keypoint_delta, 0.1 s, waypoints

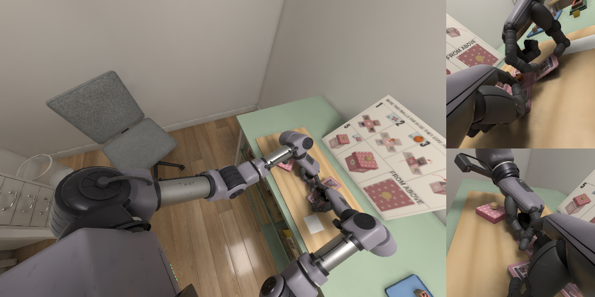R 374 650 136, -37 90 22, 26 -12 96, 26, tips 16 18 109, 23 74 110, 5 44 74, -11 40 66, -27 38 59. L 379 679 223, 11 96 -25, -82 23 53, 0, tips 32 -78 94, 26 -110 122, 5 -40 64, -11 -37 59, -27 -36 54. Base. Camera 680, 0 87 50, 100 0 0

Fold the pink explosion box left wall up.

R511481493505498532503490521t499506499i500499499m500500499r500500500l500500500 L500504498497500502497501502t500500500i499507502m500501501r500500500l500500500 B500500500
